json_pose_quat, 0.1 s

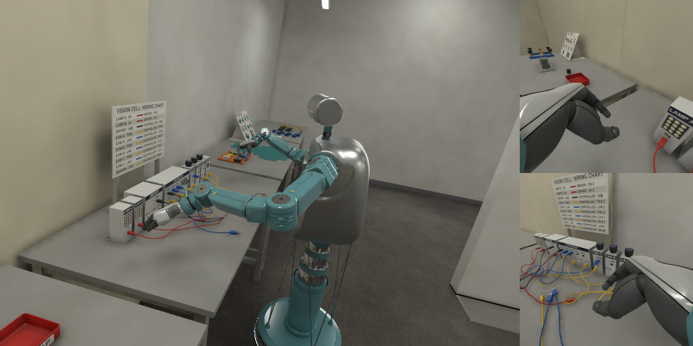R 515 -332 197, -12 65 -75, 98 18 0, 15, tips 15 25 124, 15 68 125, 6 43 74. L 597 504 142, 64 -20 -74, -30 -95 0, 12, tips 15 -28 125, 15 -66 125, 6 -44 74. Base. Camera 98 1359 694, 17 -94 -31, -96 -22 14
{"right": {"position": [0.515, -0.332, 0.197], "rotation": [0.270, -0.600, -0.718, -0.226], "gripper": 0.015, "thumb": [0.015, 0.025, 0.124], "index": [0.015, 0.068, 0.125], "middle": [0.006, 0.043, 0.074]}, "left": {"position": [0.597, 0.504, 0.142], "rotation": [0.053, 0.923, -0.141, 0.355], "gripper": 0.012, "thumb": [0.015, -0.028, 0.125], "index": [0.015, -0.066, 0.125], "middle": [0.006, -0.044, 0.074]}, "base": [0.000, 0.000, 0.000]}

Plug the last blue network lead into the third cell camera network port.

{"right": {"position": [0.514, -0.287, 0.174], "rotation": [0.259, -0.636, -0.685, -0.243], "gripper": 0.016}, "left": {"position": [0.589, 0.493, 0.151], "rotation": [0.083, 0.907, -0.218, 0.349], "middle": [0.006, -0.044, 0.073]}}
